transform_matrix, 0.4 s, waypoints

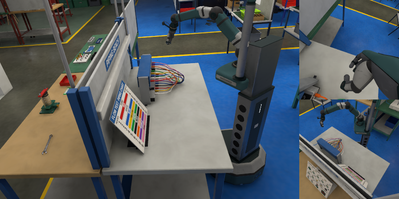R 663 245 266, -13 57 -81, 58 -62 -53, 16, tips 17 25 106, 17 69 108, 6 43 74. Base. Camera -883 1355 964, 72 -41 -55, -54 -84 -9
matrix: 0.801 0.584 -0.133 0.663 0.544 -0.616 0.569 0.245 0.251 -0.528 -0.811 0.266; gripper: 0.016; thumb: 0.017 0.025 0.106; index: 0.017 0.069 0.108; middle: 0.006 0.043 0.074
base: 0.000 0.000 0.000

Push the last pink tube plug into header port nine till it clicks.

done
